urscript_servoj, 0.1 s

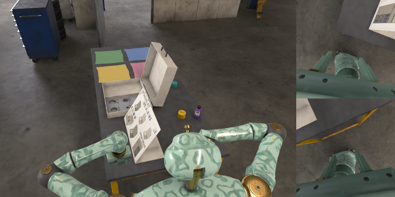R joints 109 50 -102 137 -127 100 -119, 368 -183 212, 17 -2 -98, -8 -100 0, 49. L joints 90 55 -80 130 120 -116 122, 401 219 215, 14 2 -99, 18 -98 1, 70. Torso joints 332. Base. Camera -283 207 1160, 78 -14 -61, -17 -99 1
servoj([1.9069, 0.8706, -1.7808, 2.3905, -2.2230, 1.7415, -2.0697]) # right
rq_move(142) # right
servoj([1.5685, 0.9665, -1.3918, 2.2602, 2.1003, -2.0266, 2.1308]) # left
rq_move(92) # left
set_torso([0.332])
set_base([0.000, 0.000, 0.0000])

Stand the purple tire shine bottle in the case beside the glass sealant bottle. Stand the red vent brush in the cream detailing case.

servoj([1.9070, 0.8716, -1.7807, 2.3915, -2.2232, 1.7412, -2.0696]) # right
servoj([1.5694, 0.9659, -1.3924, 2.2607, 2.1009, -2.0274, 2.1323]) # left
set_base([0.001, -0.054, 0.0413])
